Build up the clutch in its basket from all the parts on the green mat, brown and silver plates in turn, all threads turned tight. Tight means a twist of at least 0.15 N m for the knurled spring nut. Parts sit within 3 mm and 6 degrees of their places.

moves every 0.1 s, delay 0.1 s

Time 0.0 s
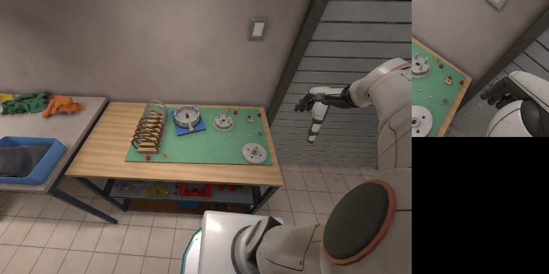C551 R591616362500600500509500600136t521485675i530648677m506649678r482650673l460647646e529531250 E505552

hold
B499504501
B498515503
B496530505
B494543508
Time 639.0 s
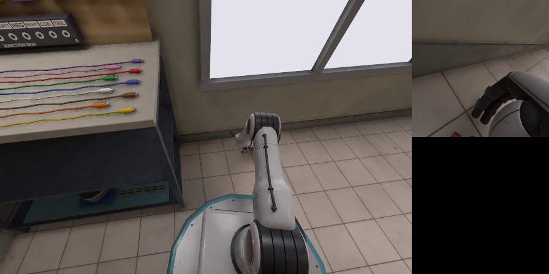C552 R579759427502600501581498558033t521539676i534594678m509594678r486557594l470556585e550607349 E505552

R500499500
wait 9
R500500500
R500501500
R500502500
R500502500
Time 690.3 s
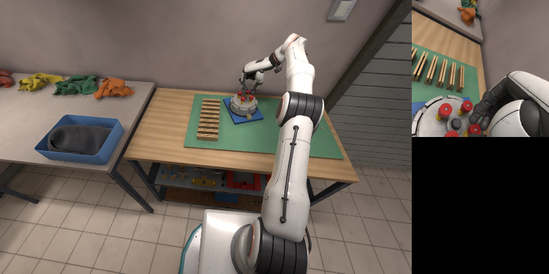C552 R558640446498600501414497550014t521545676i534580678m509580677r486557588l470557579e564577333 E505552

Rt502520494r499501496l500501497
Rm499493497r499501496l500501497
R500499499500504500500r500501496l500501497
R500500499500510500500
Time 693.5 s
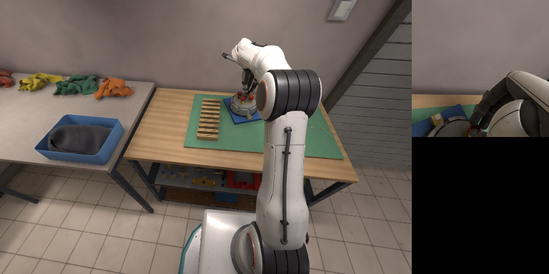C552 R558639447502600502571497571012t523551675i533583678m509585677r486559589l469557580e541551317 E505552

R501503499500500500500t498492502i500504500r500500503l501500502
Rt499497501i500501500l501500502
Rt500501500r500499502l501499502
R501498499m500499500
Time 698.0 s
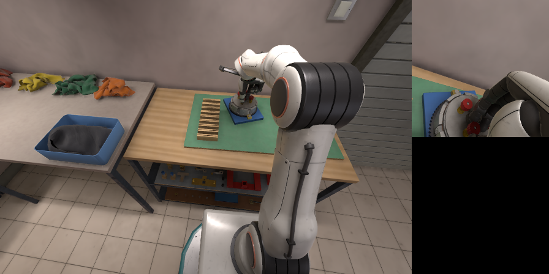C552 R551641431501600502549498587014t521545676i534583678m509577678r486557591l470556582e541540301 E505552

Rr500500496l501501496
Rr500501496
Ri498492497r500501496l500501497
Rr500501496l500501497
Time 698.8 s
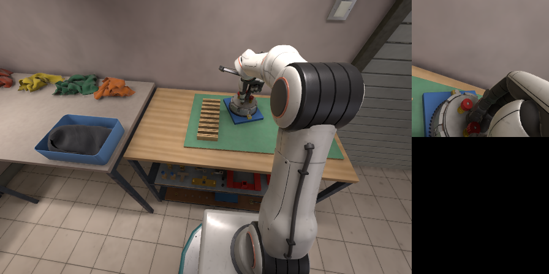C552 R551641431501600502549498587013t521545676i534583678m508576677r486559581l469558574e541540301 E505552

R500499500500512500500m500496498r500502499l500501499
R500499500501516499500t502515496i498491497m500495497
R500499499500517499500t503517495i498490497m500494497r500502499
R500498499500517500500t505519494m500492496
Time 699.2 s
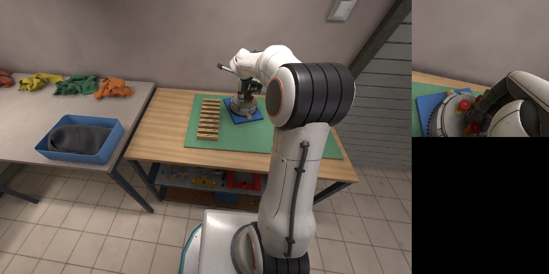C552 R550641431502600503565497576013t519546676i534583678m508577677r486560580l469560572e539542304 E505552

R500499499500517500500t505515496i498491497m500493497
R500499499500517499500t506512497i498493498m500495498
R500499499499514500500t508514496i498492497m499493497
R500499499499510500500t508516496i498491497
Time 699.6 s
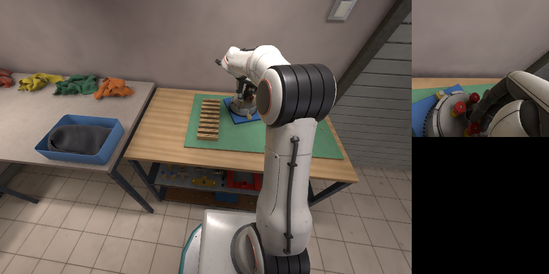C552 R551641431502600502582497557013t517546676i534582678m509577678r486561579l469560572e536545309 E505552

R500499500t509518495i498490496m499492496
Rm500494497
hold
Rt510518495
R500498500500501500500
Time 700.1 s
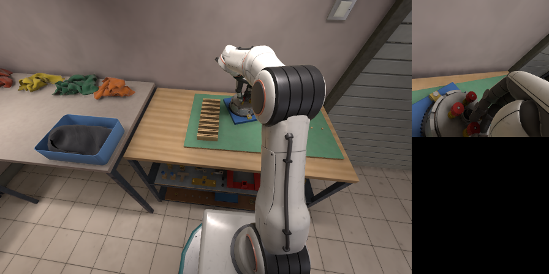C552 R551641431502600501585497552011t517546676i534582678m508575677r486561579l469560572e536546310 E505552

R500498500500504500500
R500498500501508500500t511518495i497489497
R500498500501512500500
R500499500500515500500
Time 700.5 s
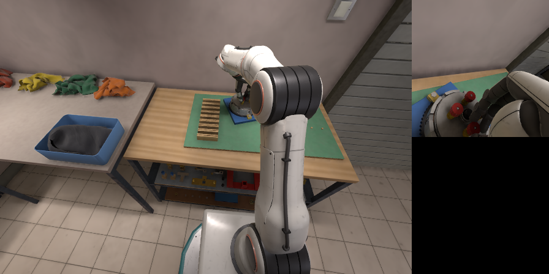C552 R551641430502600502590497544011t517546676i534582678m508575677r486561579l469560572e535547312 E505552

R499499500499516500500t513518495i498489496
R499499500500516500500
R499499501500514500500t515518495m500496498
R499498501500510500500
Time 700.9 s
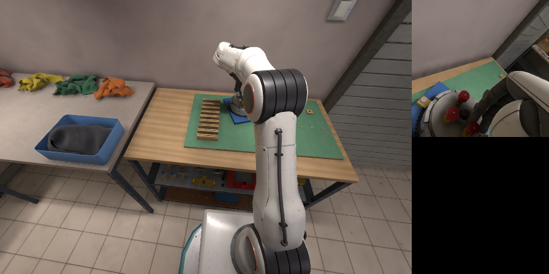C552 R551641430503600501597497522009t515547675i535582678m508574676r486561579l469560572e533553318 E505552

R500499502500505500500t516518495
Ri496488495
hold
hold
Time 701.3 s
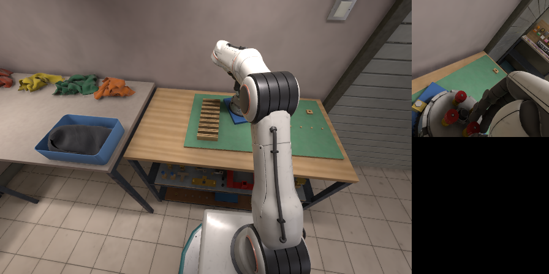C552 R550641430503600501599497516011t517546676i534583678m509575676r486561579l469560572e533554320 E505552

Rt508509498i499493498m500498499
Rt499500500i501500500m500499500
Rt500499500i501501500m500501500
Rt501499500i500502500m500502500
Rt502498500i500502500m500503500
Rt502498500i500503500m500503500
Rt501497500i500503500m500504500
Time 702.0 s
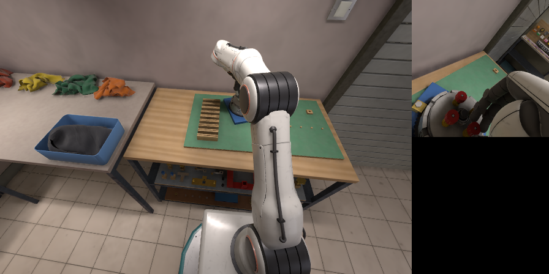C552 R550641430503600501599497516016t516544676i534585678m509577676r486561579l469560572e533554320 E505552

Rt501497500m500504500
Rt500499500
Rt500502500
Rt500503500m500499500
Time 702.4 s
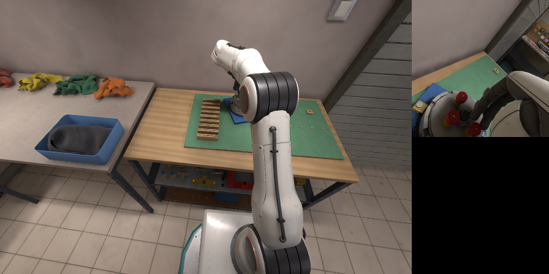C552 R550641431503600501599497516022t517541676i534588678m509582676r486561579l469560572e533555320 E505552

Rt500503500i500501500m500499500r500500501l500500501
Rt501502500m500503501r500499502l500499502
Rr500499502
Rt502502500m500503500r500499502l501499502
Rr500499502
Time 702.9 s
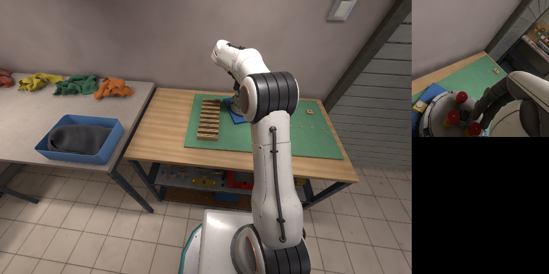C552 R550641431503600501599497516022t518543676i534589678m509584677r486560582l468559574e533554320 E505552

hold
R502498499
hold
R502499499t501502499
Rt501503499
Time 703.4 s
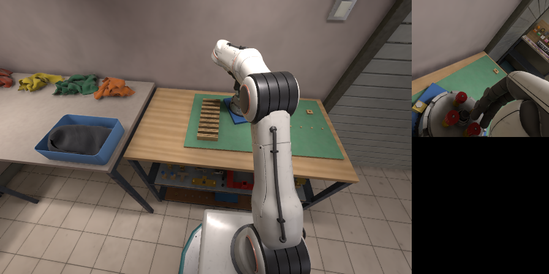C552 R551641431503600501599497516023t518543676i534589678m509585677r486559583l469558575e533554320 E505552

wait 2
R501496499t501504499
R501494499
R501491500500498500500
R501489502500494500500t501504499
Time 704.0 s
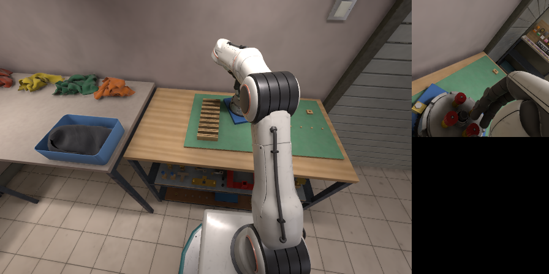C552 R551639431503600501598497517021t519544676i534589678m509585677r486559583l469558575e533554319 E505552

R500489504500487500500
R498491506500479500500t500499501m500503501r500499503l501498503
R498493509500470500500t501498501i499500500r500497504l501498505
R497496511500464501500m500503501r500497505l500500504
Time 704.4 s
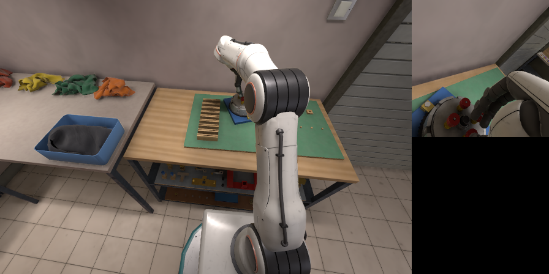C552 R550636433503600501591497540021t519546676i534589678m509586677r486558585l469557577e534550315 E505552

R496498513501460501500t502499501r500498504l500501504
R497499513502459501500r500500503l500500502
R497499511501464501500r500500503l500500502
R498498510501469501500l500499502
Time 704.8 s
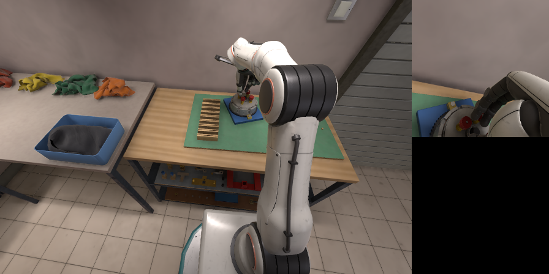C552 R548636440502600501548498588023t521544677i533589678m509588678r486556591l469557582e540544308 E505552

R498497508502477501500r500501502
R500497505502486502500r500501502l501499501
R500498502502493502500l501499501
hold
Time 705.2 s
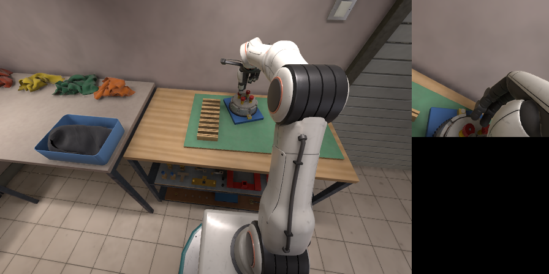C552 R548635443501600502525498597023t521544677i533589678m509588678r486557593l469556584e543544308 E505552

hold
R500500499500500500500
R500500499
R499501499
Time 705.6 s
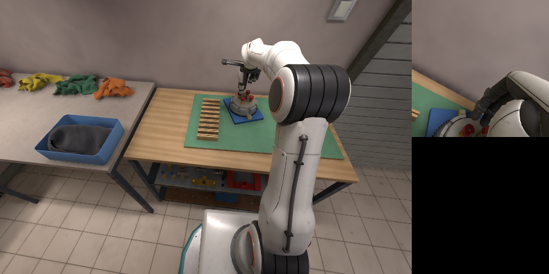C552 R548635443501600503524497597023t521544677i533589678m509588678r486557593l470555584e543544308 E505552

R499503499
R500506499
R500510500
R500510500500499500500
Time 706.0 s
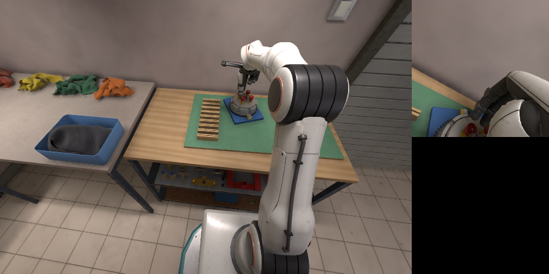C552 R547638443501600503524497597023t521544677i533589678m509588678r486557593l470555584e543544309 E505552

R500508500
R500505499
R500502499
hold
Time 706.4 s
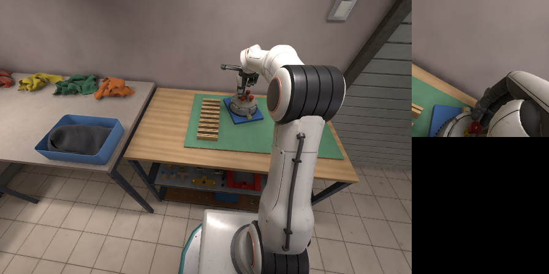C552 R547641443501600502524498597023t521544677i533589678m509588678r486557593l470555584e543545309 E505552

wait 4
R500499499
hold
hold
Rt500507500i500494500m500495500
R500499499
Rt500501500i500494500m500495500
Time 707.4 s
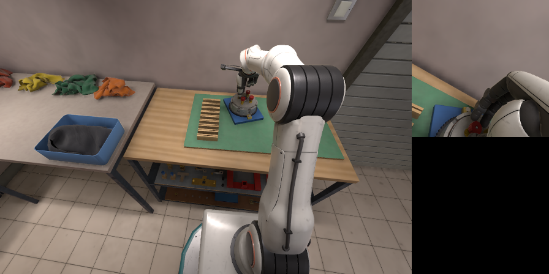C552 R547641443501600502524497597017t521546678i534586679m509585678r486557593l470555584e543545309 E505552

Rt500500499i500499499m500495500
Rt501511497i499495498m500497498r500501499
R500499499t502520494i499492497m500495497r500501496l501501497
Rt502521495r500500496l501501496
Rt502518495r499500496
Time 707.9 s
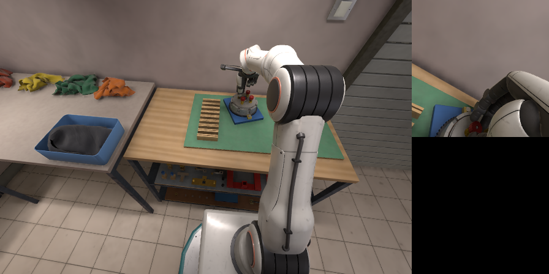C552 R547641443501600502524498597015t521548677i534584678m509583678r486557590l470556582e543545309 E505552

Rt502519494i498491497m500494497r499500496l501501496
Rt502521494i497490497m500492497r500500496
Rt502523493i497489497m500491496r500501496l500501497
Rr500501496l500500497
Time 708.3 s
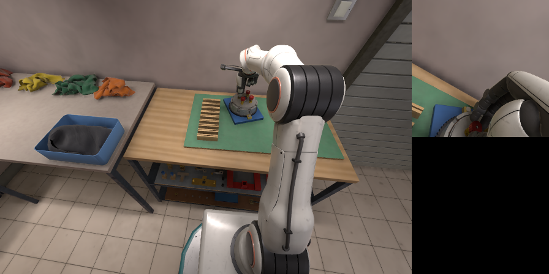C552 R547641443501600502524498597014t521548677i534584678m509583678r486557586l470557578e543545309 E505552

Rr500501496l500501497
R500498500501502500500r500501496l500501497
R501498500501506500500
R500499500500511500500t503523492i498489496r499502498l500501498
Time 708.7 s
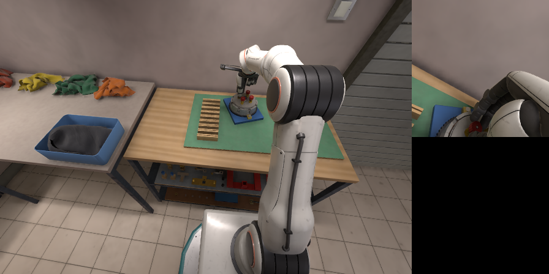C552 R547641443501600503528497596014t520548677i534584679m509583678r486558581l469559574e542545309 E505552

R500499500500516500500
R501498500500519499500
R501498499500519499500t506523493m499491496r500502499
R501498499500520499500
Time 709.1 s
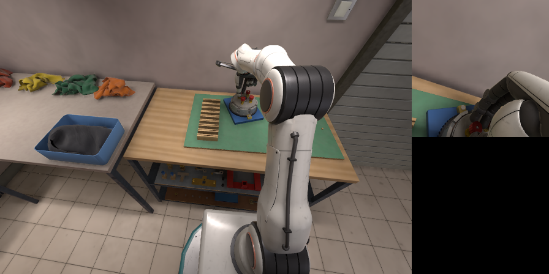C552 R547641443501600502552497586014t517548677i534583678m509584678r486560580l469559572e539547311 E505552

R501498499500521499500
R501498499500518499500t510522493m499489495
R501498499500514500500
R502498499500510500500t514522493
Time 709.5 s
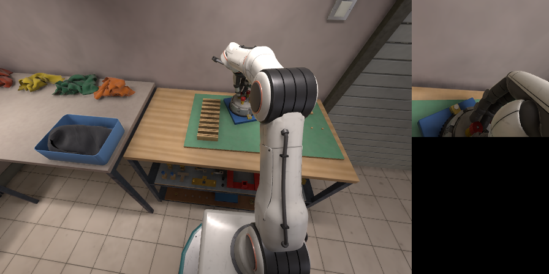C552 R546641443502600502572497569013t514549676i534582678m509584678r486561579l469559572e536550315 E505552

hold
hold
R501498499499505500500
R501498499499510500500t515531489i497486495m499486494
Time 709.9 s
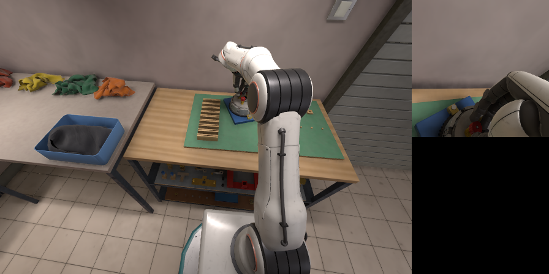C552 R547641443502600502577497564013t516549677i534583678m509582677r486561579l469559572e536551317 E505552

R501498500500514500500t515534487i496483494m499486493
R501498500500518500500t515534487
R501498500500520499500t516534487m500488494
R501498499500521499500
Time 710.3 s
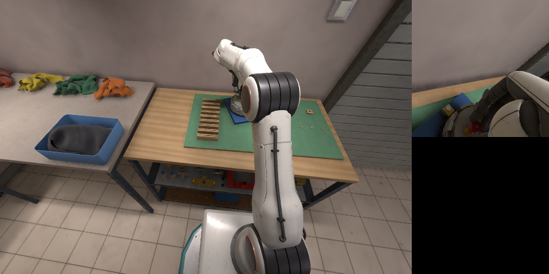C552 R547641443502600502590497543011t514550676i535582678m508581677r486561579l469559572e533557322 E505552

R501498499500521500500t519534487
R500498500499519500500t519534487i495481493
R500498501499516500500
R500498501500512500500t521533487i495481492m500491496
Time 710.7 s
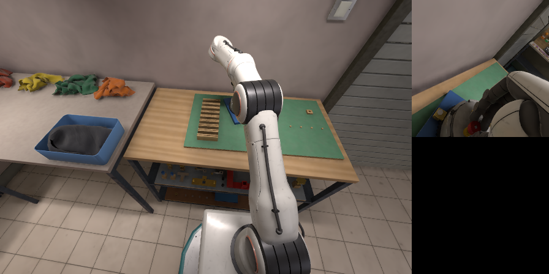C552 R547641442503600501599497517008t514551676i534584679m508577675r486561579l469559572e531567330 E505552

R500498501500507500500
Rt523533487i496479492m500494498
hold
hold
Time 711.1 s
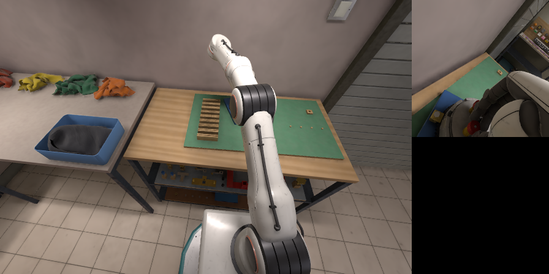C552 R547641442503600500599497511007t514552676i534585679m509577675r486561579l469559572e530569331 E505552

Rt516525491i497484494m499495497
Rt506508498i499494498m500498499
Rt500499500i499500500m500501500
Rt501498500i499501500m501502500
Rt502498500i499502500m500502500
Rt502498500i500503500m500503500
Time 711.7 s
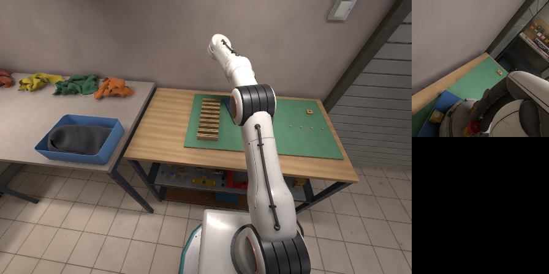C552 R547641442503600500599497510011t512549676i534586679m509578675r486561579l469559572e530570332 E505552

Rt503495500i500505500m500507501r500499502l500499502
Rt506495500m501510502
Rt508496500i500500499m501509502r500497508l501497507
Rt505499501m500504502r500498505l501499504
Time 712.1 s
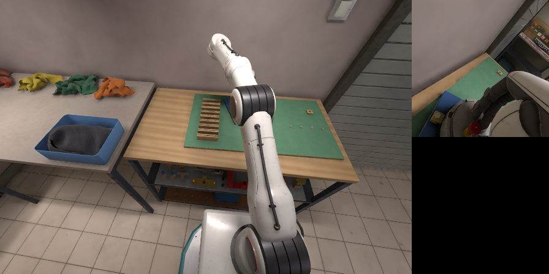C552 R547641443503600501599497510022t516544676i534591679m509585676r486560581l468559574e530570332 E505552

Rt502501501r500496506l501498507
Rm500499500r500497505l501499506
hold
Rr500500503
